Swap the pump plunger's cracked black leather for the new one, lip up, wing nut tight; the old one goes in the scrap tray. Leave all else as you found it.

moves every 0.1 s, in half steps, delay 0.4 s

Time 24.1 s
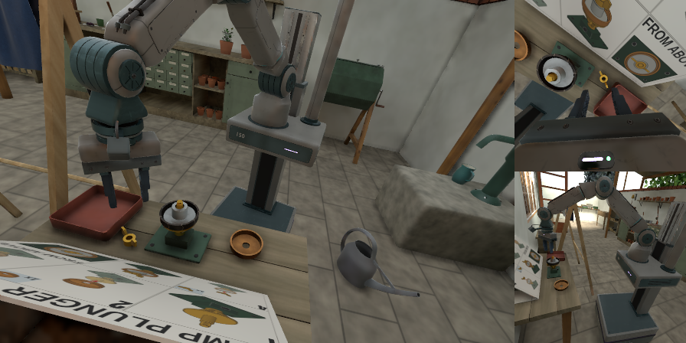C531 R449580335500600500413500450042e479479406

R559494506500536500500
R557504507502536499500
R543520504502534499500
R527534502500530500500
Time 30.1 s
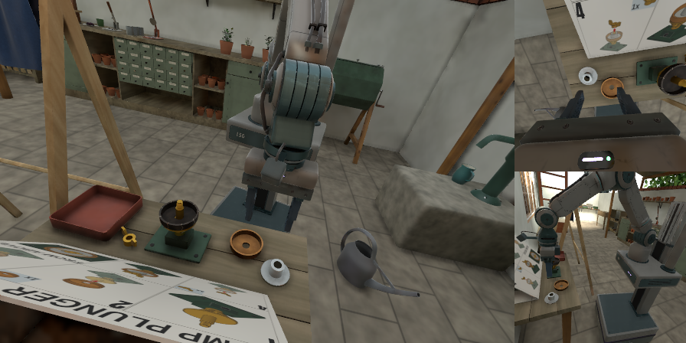C531 R511574328500600500402500522062e514469403

R405504521500508500500
R417510519500508500500
R447530513500508500500
R474552506
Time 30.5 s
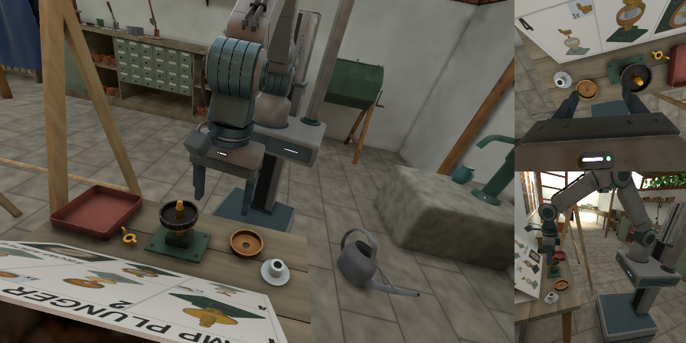C531 R489573333500600500405500530081e505467406

R492558501
R498552501500502500500
R500540500
R500528500
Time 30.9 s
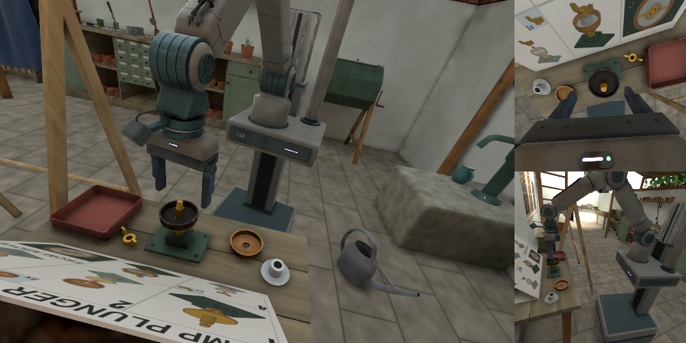C531 R472576337500600499406501535089e497469406

R500514500
hold
hold
R500500500500500500460
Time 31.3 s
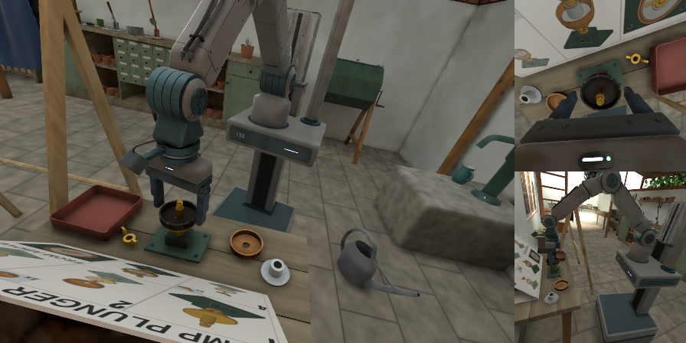C531 R471587337500600500407500537089e495474402

R500500500500500500460
R500500500500500500460
R500500500500500500490
R500500500500500500490
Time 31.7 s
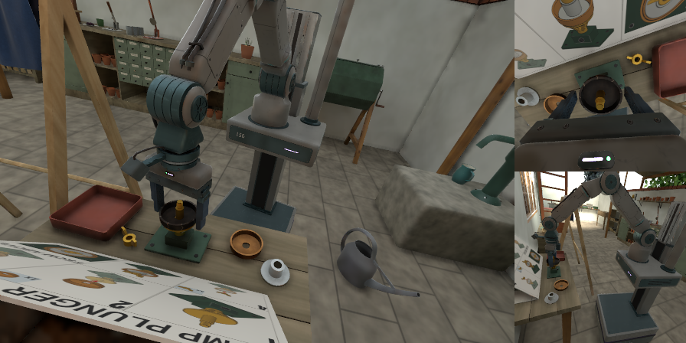C531 R471589337500600500407500537089e495475402

R500500500500500500490
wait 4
R500486500
R500470500
R500454500
R500448500
R496444502
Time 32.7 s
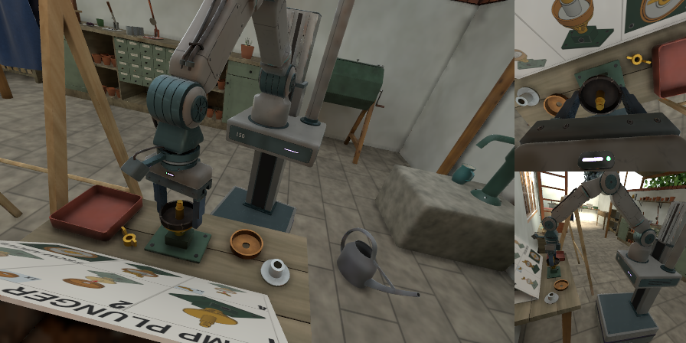C531 R471589337500600500407500537074e495475401

R489446505501504502500
R463460511500508500500
R438476517502510499500
R412490523502512499500
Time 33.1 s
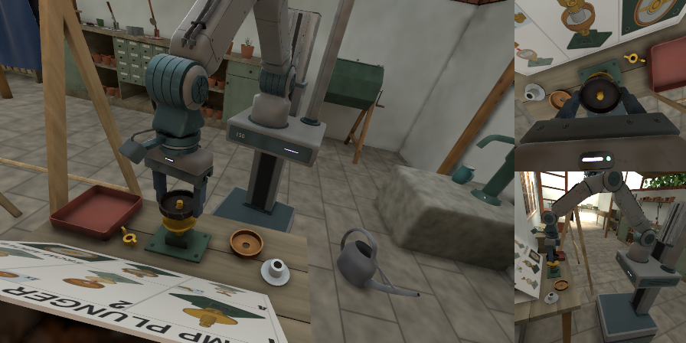C531 R471580337500600500407500537074e496471405

R400498525500512500500
R395502528498514501500
R395504528498514501500
R398514526500514500500
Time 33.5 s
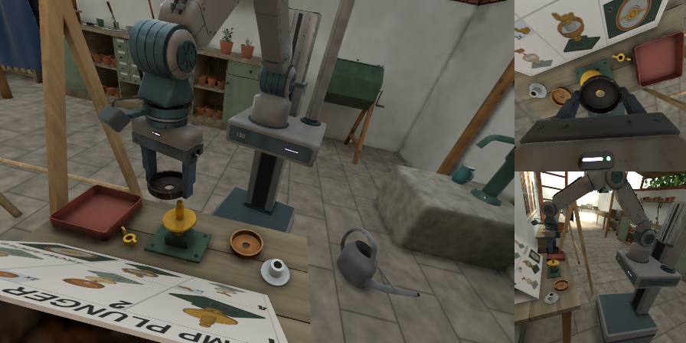C531 R463572340500600500409500541074e494468408

R405532526500516500500
R420558522500516500500
R442576517501516502500
R467582509501514502500
